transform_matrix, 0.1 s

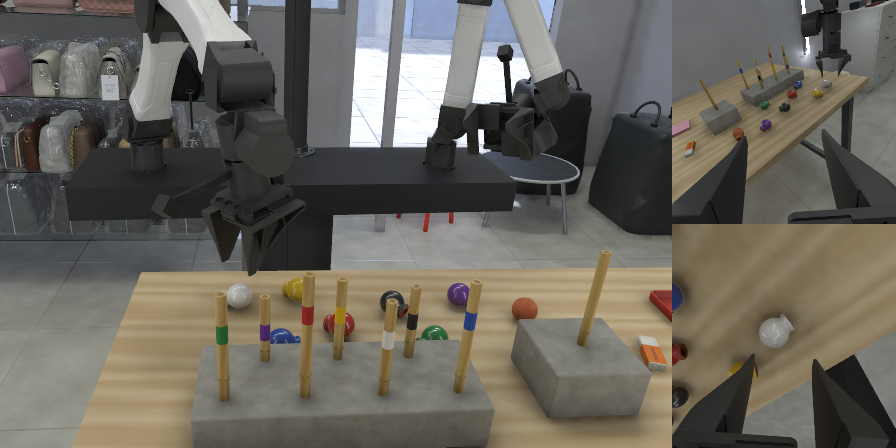R 470 -136 864, -6 16 -99, -80 -60 -5, 58. L 248 306 1002, 72 -66 -21, -69 -72 -11, 75. Camera 1199 -141 1252, -89 18 -41, 17 98 5
right matrix: 0.598 -0.800 -0.057 0.470 -0.786 -0.599 0.157 -0.136 -0.160 -0.049 -0.986 0.864; gripper: 0.058
left matrix: 0.075 -0.685 0.724 0.248 -0.226 -0.719 -0.657 0.306 0.971 -0.114 -0.208 1.002; gripper: 0.075

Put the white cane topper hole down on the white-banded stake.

right matrix: 0.600 -0.798 -0.062 0.469 -0.784 -0.601 0.155 -0.136 -0.161 -0.045 -0.986 0.859
left matrix: 0.075 -0.685 0.725 0.247 -0.226 -0.719 -0.657 0.306 0.971 -0.114 -0.208 1.002
